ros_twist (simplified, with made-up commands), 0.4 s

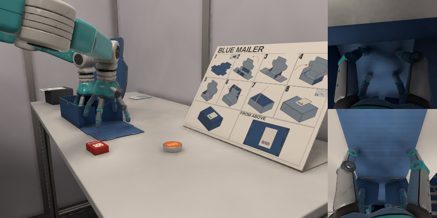R 516 -118 43, 0 15 -99, -76 64 10, 126, tips 0 -72 123, 72 0 123, 0 74 122, -74 0 122. L 514 92 15, 0 0 -100, 71 70 0, 75, tips 0 44 123, 44 0 123, 0 -44 123, -44 0 123. Base. Camera 247 -930 244, 50 84 -21, 85 -52 -2

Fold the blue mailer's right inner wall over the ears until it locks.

right_twist: {linear: {x: 0.013, y: -0.153, z: 0.030}, angular: {x: -0.07, y: 0.01, z: -0.16}}
right_gripper: {position: 0.118}
right_thumb: {thumb_x: 0.000, thumb_y: 0.015, thumb_z: 0.002}
right_index: {index_x: -0.021, index_y: 0.000, index_z: 0.005}
right_middle: {middle_x: 0.000, middle_y: -0.022, middle_z: 0.005}
right_ring: {ring_x: 0.024, ring_y: 0.000, ring_z: 0.006}
left_twist: {linear: {x: 0.000, y: 0.000, z: 0.000}, angular: {x: 0.00, y: 0.00, z: 0.00}}
left_gripper: {position: 0.083}
left_thumb: {thumb_x: 0.000, thumb_y: 0.000, thumb_z: 0.000}
left_index: {index_x: 0.000, index_y: 0.000, index_z: 0.000}
left_middle: {middle_x: 0.000, middle_y: 0.000, middle_z: 0.000}
left_ring: {ring_x: 0.000, ring_y: 0.000, ring_z: 0.000}
cmd_vel: {linear: {x: 0.000, y: 0.000}, angular: {z: 0.000}}
